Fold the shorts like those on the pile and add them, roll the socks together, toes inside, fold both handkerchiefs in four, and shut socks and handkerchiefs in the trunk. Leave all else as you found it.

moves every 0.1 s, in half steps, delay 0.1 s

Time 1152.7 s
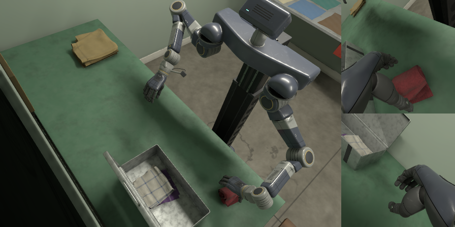C553 R499752462487597478444474421039t515520624i521574625m504574626r487574622l473577609e527688570 L601786352502600498549497413096t515510624i521395624m504395625r487395622l472397603e668736376

L500510503497500500500
L500510503
L502510504t500498501i500501501m500502500r500501500l500501501
L502510501498500499500
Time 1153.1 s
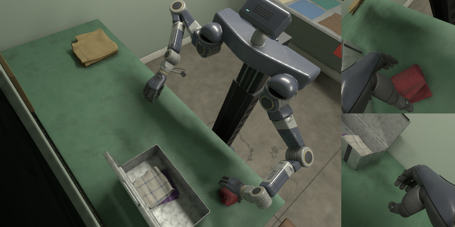C553 R499752462487597478444474421039t515520624i521574625m504574626r487574622l473577609e527688570 L601788352502600496549496413096t515510624i521396625m504396625r487396622l472397603e668737377

L502510501498498499500m500501500
L500510503
L500512503
L502512501t500499500m500502500r500501500l500501500
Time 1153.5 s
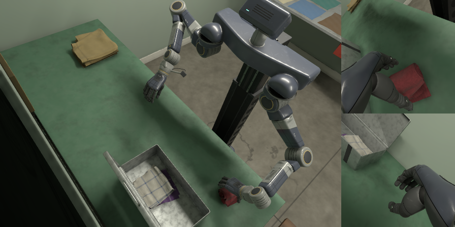C553 R499752462487597478444474421039t515520624i521574625m504574626r487574622l473577609e527688570 L601791353503600496549495413095t515508624i520399626m504398625r487397622l472399604e668738378

L502510501498500499500t500497501m500501500r500502500
L502510501t500499500i501497499r500501500
L500510503t500498500i500498499r500501500
L502510501t500493501i500501500m500502500r500501500
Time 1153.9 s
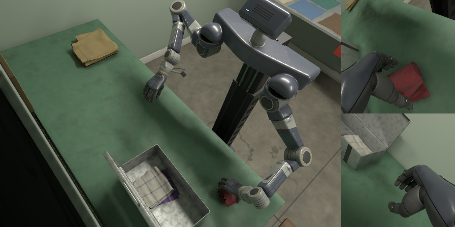C553 R499752462487597478444474421039t515520624i521574625m504574626r487574622l473577609e527688570 L601793353503600495549494413092t515506625i521399626m504399625r487398622l473403606e667739378

L502510501499498502500t500501500i500497499m500501500
L500510503t500501500i500499499m500503500r500503500l499498499
L500510503498500499500t500502499m500502500
L502510501498500499500
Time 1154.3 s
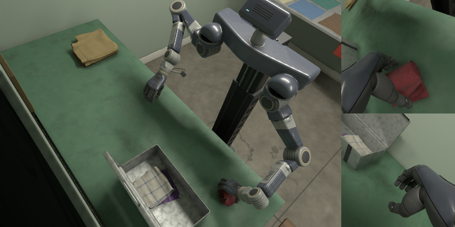C553 R499752462487597478444474421039t515520624i521574625m504574626r487574622l473577609e527688570 L601796353503600495550494414089t515505625i521401626m504400625r487400622l473403606e667740379

L502510501
L502510501
L502508501t500499500i501493498
L502504501500498500500t500494501i500494499m500502500
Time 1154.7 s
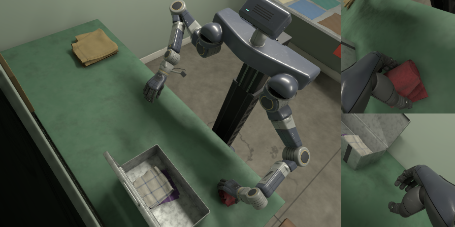C553 R499752462487597478444474421039t515520624i521574625m504574626r487574622l473577609e527688570 L601798353503600494550493414086t515505624i520405627m504402625r487401622l473404606e667740380

Lt500501500i500497498m501500500
Lt500502500m500499500
Lm500499500
Li501500500
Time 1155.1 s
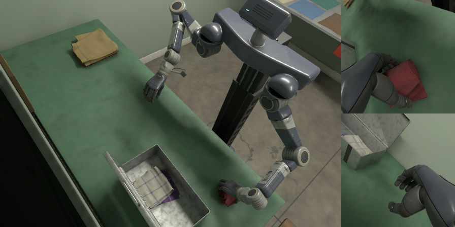C553 R499752462487597478444474421039t515520624i521574625m504574626r487574622l473577609e527688570 L601799353504600494551493414087t515504625i521401625m504402625r487401622l473404606e667741380

Lt500499500i500501500r500502500l499499500
Lt500493501i500505501m500502500
Lt500499500i500501500m500501500r500502500
Lt500492501i500504501m500503500r500505500l500503501
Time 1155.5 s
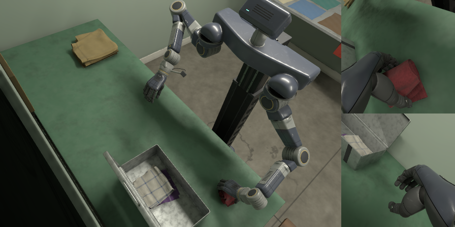C553 R499752462487597478444474421039t515520624i521574625m504574626r487574622l473577609e527688570 L601799353503600494551493414083t515501625i521404626m504402625r487403622l472403606e667741380

Lt500501500i500499500m500501500r500503500l500502501
Lt500494500i500504500m500502500r500504500l500503501
Lt500502499i500500499m499500500r500501500l500501500
Lt500495500i500502500m500503500r500502500l500502501
Lt500502499m500502500r500499500l500498500
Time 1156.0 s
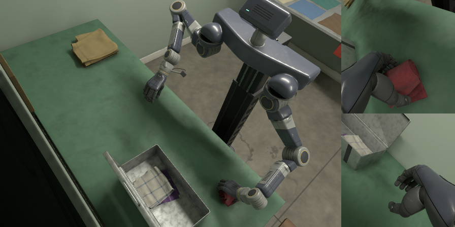C553 R499752462487597478444474421039t515520624i521574625m504574626r487574622l473577609e527688570 L601799353503600494551493414078t515498625i521406625m504404625r488408622l473407607e667741380

Lt500496500i500503500r500503500l500502501
Lt500501500i500500499m500502500r500501500l500501500
Lt500497500i500501500r500504500l500503501
Lt500490500i500504501m500504500r500503500
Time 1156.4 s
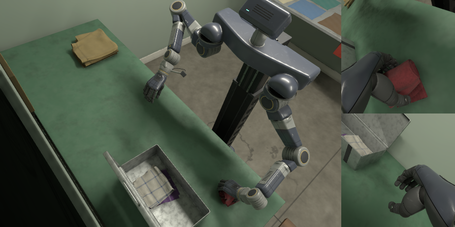C553 R499752462487597478444474421039t515520624i521574625m504574626r487574622l473577609e527688570 L601799353503600494551493414074t515497625i521408625m504407625r488409622l473409609e667741380

Lt500488500i500505501
Lt501485499i500508500m500506500r500503500l499500500
Lt501487498i500509499m500507499r500505500l499502500
Li500508499m500507499r500507500l499505500
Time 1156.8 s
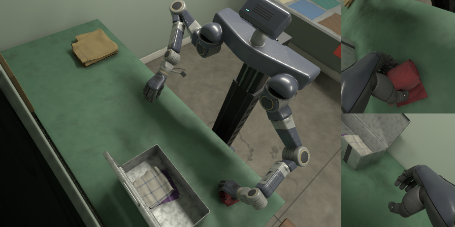C553 R499752462487597478444474421039t515520624i521574625m504574626r487574622l473577609e527688570 L601799353503600494551493414053t516482624i521415626m504412625r488413622l473413610e667741380

Li500506500m500507500r500509500l500507499
Lt499499500i500504500m500505500l499504499
Lt499504501i500501500m500502501r500502500l500500499
Lt499510501i500496500m500498500r500496500l499494499
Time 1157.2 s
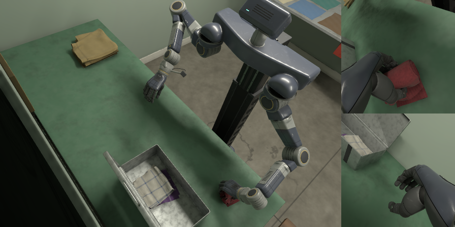C553 R499752462487597478444474421039t515520624i521574625m504574626r487574622l473577609e527688570 L601799353503600494551493414040t516477623i521422625m504420625r488422622l473421610e667741380

Lt500512501i500495500m500497500r500494500l500494499
Lm500497500
Lr500498500
Lt500502500
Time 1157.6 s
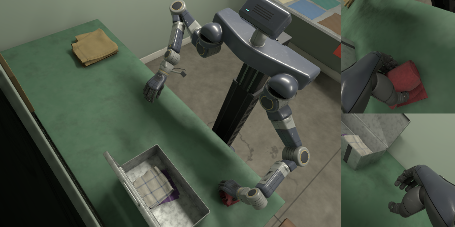C553 R499752462487597478444474421039t515520624i521574625m504574626r487574622l473577609e527688570 L601799353503600494551493414056t515489624i521418625m504417625r488417622l473415609e667741380

hold
Lt500498500i500501500r500505500l500505500
Lt500492500i500503500m500502500r500506500l500506500
Lt500486499i500506500m500503500
Lt501485498i500508499m500505499r500503500
Lt501485497i500509499m500506499r500504500l500503500
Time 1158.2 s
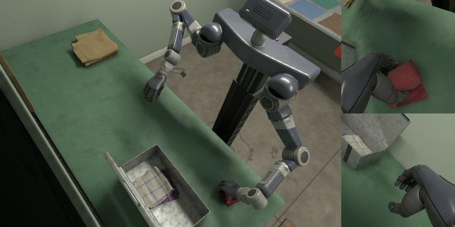C553 R499752462487597478444474421039t515520624i521574625m504574626r487574622l473577609e527688570 L601799353503600494551493414047t515482624i521421625m504418625r488422622l473420609e667741380

Lt500493499m500506500r500506500l500505500
Lt500498500r500506500l500506500
Lt499502501i500502500m500503500r500505500l500506500
Lt500502501m500502500r500504500
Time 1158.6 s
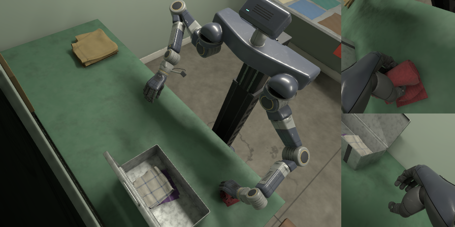C553 R499752462487597478444474421039t515520624i521574625m504574626r487574622l473577609e527688570 L601799353503600494551493414029t516471623i521428625m504425625r488427622l473425609e667741380

Lt500503501r500503500l500503500
Lr500503500l500502500
Lt500502500
hold
Lt499501500i500500501
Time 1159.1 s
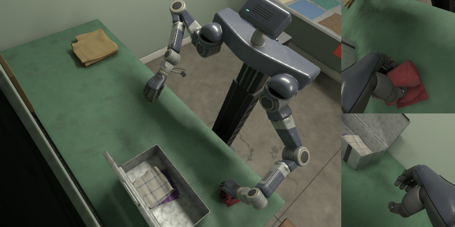C553 R499752462487597478444474421039t515520624i521574625m504574626r487574622l473577609e527688570 L601799353503600494551493414032t516475624i521429625m504427625r488433622l473430609e667741380

hold
Lt500501500
Ll500501500
hold
Lt500502501i500499500r500497500l500497500
Lm500501501r500496500l500496500
Lr500496500l500496500
Lt500497499i500503499m500499500r500503500l500503500
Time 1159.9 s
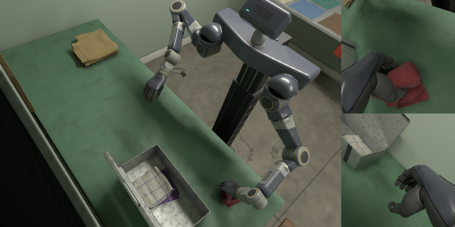C553 R499752462487597478444474421039t515520624i521574625m504574626r487574622l473577609e527688570 L601799353503600494551493414035t515478625i521428626m504427625r488430622l473428609e667741380

Lt500491498i500506499m500501499r500505500
Lt501485497i500509499m500503499l500504500
Lt502480495i500511498m500506499
Lt502481494i500511497m500506498r500501500l499502500
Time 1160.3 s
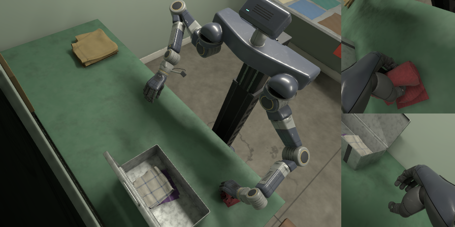C553 R499752462487597478444474421039t515520624i521574625m504574626r487574622l473577609e527688570 L601799353503600494551493414022t516468623i521434625m504429625r488433622l473431609e667741380

Lt501489497i500508498m500505499r500503500l499503500
Lt500496499i500506499m500502500r500504500l500503500
Lt500500501i500504500m500500501
Lt500501501i500503500r500503500l500502500
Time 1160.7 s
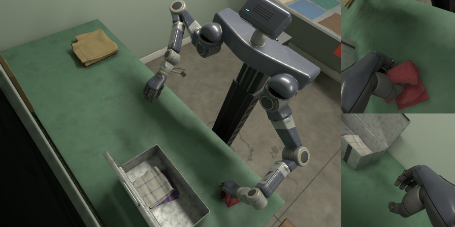C553 R499752462487597478444474421039t515520624i521574625m504574626r487574622l473577609e527688570 L601799353503600494551493414015t516464622i521436625m504433624r488436622l472434609e667741380

Lt500501500m500501500l500502500
Lt499500500m500501500r500503499l500502500
Lt500501500i500502499l500502500
L503500500i500501500
Lt500501501r500501500
L502500501m500499500
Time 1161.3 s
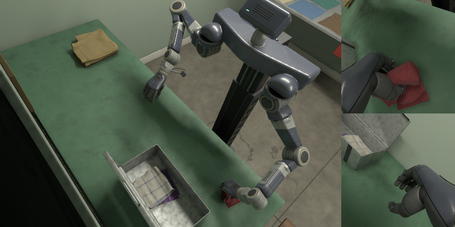C553 R499752462487597478444474421039t515520624i521574625m504574626r487574622l473577609e527688570 L601799353503600494551493414020t516469624i521436625m504433625r487439621l473438609e667741380

hold
Lm500500501r500501500
hold
L502488501m500501500l500501500e504492493
L502474501r500502500
L502466501
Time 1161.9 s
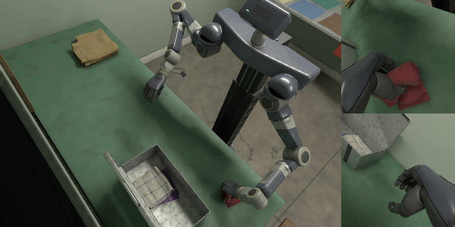C553 R499752462487597478444474421039t515520624i521574625m504574626r487574622l473577609e527688570 L601797353504600494551493414021t515471625i521436626m504433625r487439622l473438609e667740379

L499466502
L499466502502498501500
L500466503
L500466503
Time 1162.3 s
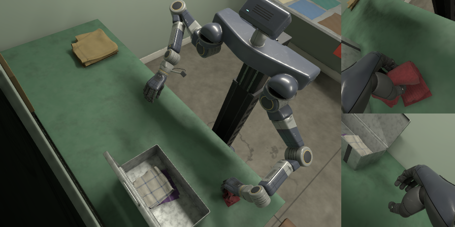C553 R499752462487597478444474421039t515520624i521574625m504574626r487574622l473577609e527688570 L601790353503600495552494415021t515470625i521436626m504434625r487441622l473439609e668738378

L499464502502500501500
L499466502502498501500
L499466502502496501500
L499466502503496503500e505486491
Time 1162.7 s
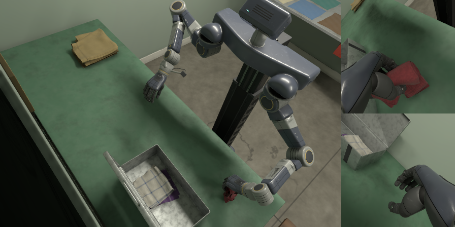C553 R499752462487597478444474421039t515520624i521574625m504574626r487574622l473577609e527688570 L600783353502600495553495415021t515470625i521436626m504434625r487441622l473439609e669737377

L499466502503496503500
L497466500503494503500
L497466500
L497466500504496501500
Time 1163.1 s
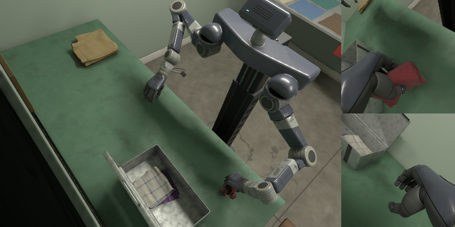C553 R499752462487597478444474421039t515520624i521574625m504574626r487574622l473577609e527688570 L599775353501600498556498417021t515470625i521436626m504434625r487441622l473439609e670734376

L497468500504496501500
L497478500
hold
hold
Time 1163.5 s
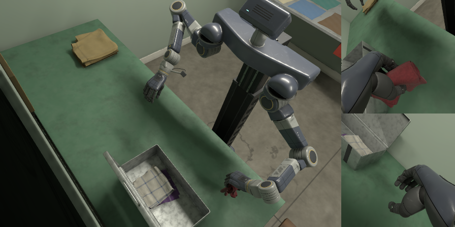C553 R499752462487597478444474421039t515520624i521574625m504574626r487574622l473577609e527688570 L599770353501600500557499418021t515470625i521436626m504434625r487441622l473439609e669733374

hold
hold
hold
hold
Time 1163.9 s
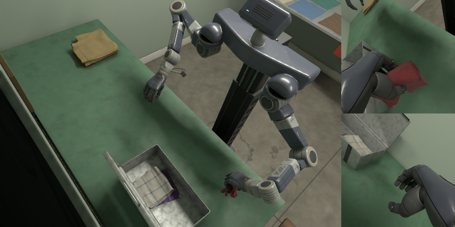C553 R499752462487597478444474421039t515520624i521574625m504574626r487574622l473577609e527688570 L599770353501600500557499418021t515470625i521436626m504434625r487441622l473439609e669733374

hold
hold
hold
hold
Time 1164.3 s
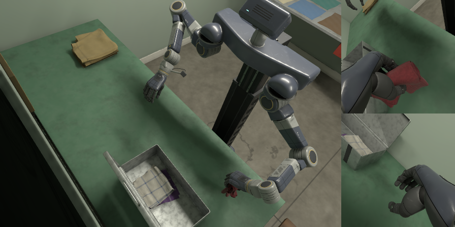C553 R499752462487597478444474421039t515520624i521574625m504574626r487574622l473577609e527688570 L599770353501600500557500418021t515470625i521436626m504434625r487441622l473439609e669733374

hold
hold
hold
hold
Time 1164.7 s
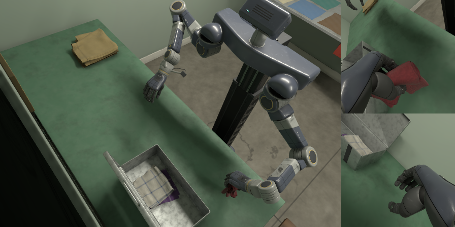C553 R499752462487597478444474421039t515520624i521574625m504574626r487574622l473577609e527688570 L599770353501600500557500418021t515470625i521436626m504434625r487441622l473439609e669733374

hold
hold
L491494498499490502500r500499500
L480490496500480500500t500501500i500499500r500496500l500496500
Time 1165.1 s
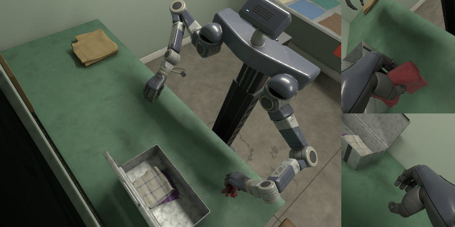C553 R499752462487597478444474421039t515520624i521574625m504574626r487574622l473577609e527688570 L598770353501600500558499419021t515471625i521436626m504434625r487441622l473439609e669733374

L477488497498476499500t500502500i500498500m500499500r500493500l500493500
L477486497498476499500t500502500i500498500r500494500l500493500
L478488495498478499500e498496496
L477490497498478499500m500501500l500499500
